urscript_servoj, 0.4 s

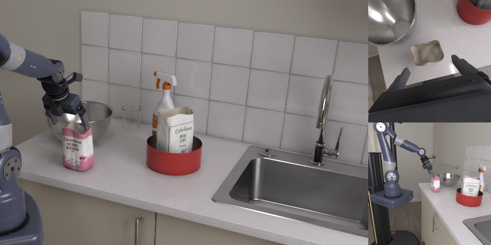R joints -44 -2 116 1 39 -1, 314 246 174, 33 32 -89, 70 -71 0, 110. Torso joints 527. Camera -10 -1306 762, 40 85 -34, 91 -41 6
servoj([-0.7652, -0.0432, 2.0245, 0.0088, 0.6813, -0.0186])
rq_move(0)
set_torso([0.527])

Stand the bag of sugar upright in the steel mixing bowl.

servoj([-0.7650, -0.0016, 2.0269, 0.0093, 0.6373, -0.0197])
